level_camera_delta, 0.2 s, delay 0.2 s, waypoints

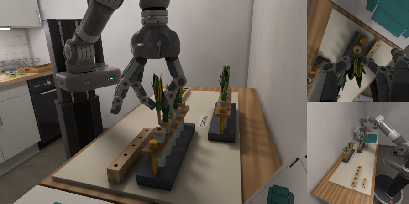R 1 158 507, -2 100 0, -99 -2 -13, 11, tips 0 -21 176, 30 101 173, 0 13 178, -30 100 173. Camera 380, -2 30 95, 100 5 0

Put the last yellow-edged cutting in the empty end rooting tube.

R500503500500500500489t500504499i500500500m500494497r500500500
